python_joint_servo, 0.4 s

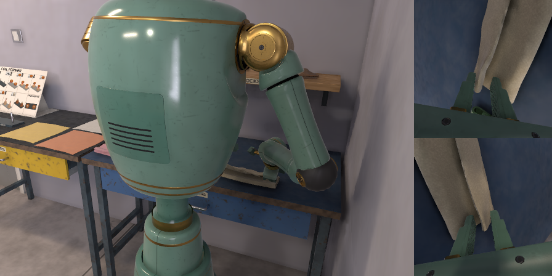R joints -4 31 -33 106 11 -58 -28, 395 -215 819, 64 7 -77, 77 0 64, 24. L joints 54 9 -114 89 31 -87 48, 394 -3 820, 64 -6 -77, -77 0 -64, 24. Torso joints 441. Base. Camera -692 -433 1390, 84 39 -36, 43 -90 2
right.servo_j([-0.068, 0.540, -0.580, 1.844, 0.196, -1.004, -0.490])
right.gripper.move(0.024)
left.servo_j([0.951, 0.157, -1.992, 1.555, 0.538, -1.512, 0.835])
left.gripper.move(0.024)
torso.move(0.441)
base.move(0.000, 0.000, 0.000)

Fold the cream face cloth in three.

right.servo_j([-0.105, 0.556, -0.567, 1.910, 0.199, -1.042, -0.476])
left.servo_j([0.947, 0.178, -1.975, 1.628, 0.558, -1.584, 0.851])
